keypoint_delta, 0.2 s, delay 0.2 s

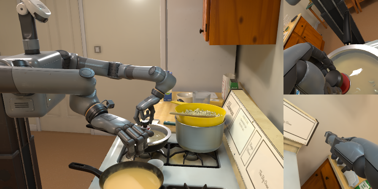R -40 343 600, 30 91 -27, 68 -41 -61, 0, tips 66 95 79, 27 81 104, 6 85 110, -16 79 105. L 1 454 1105, 0 100 0, 96 0 29, 32, tips 17 -21 124, 26 -71 125, 6 -69 124, -14 -42 57. Base. Camera 1507, -1 28 96, 100 3 0

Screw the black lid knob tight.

R499500500t500500500i500500500m500500500r500500500 L500497501501500510500499490t499501500i500499500m500497501r500500500
